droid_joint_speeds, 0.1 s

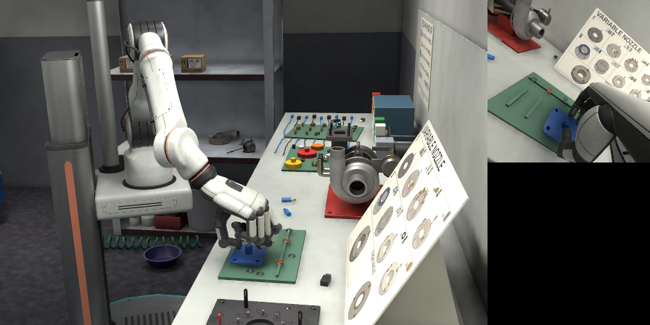R joints 85 31 94 37 56 -111, 261 -608 851, 6 -2 -100, 93 -37 7, 16, tips 24 40 155, 24 93 156, 9 62 105, -14 57 94, -30 55 84. Torso joints 427. Base. Camera 27 -1835 1450, 17 94 -30, 98 -19 -3

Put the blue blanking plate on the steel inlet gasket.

[0.00, 0.04, 0.02, 0.06, -0.04, -0.05, 0.88, 0.000, 0.000, 0.000, 0.000, 0.000, 0.000, 0.000, 0.000, 0.000, 0.000, 0.000, 0.000, 0.000, 0.000, 0.000, 0.001, 0.000, 0.000, 0.00]
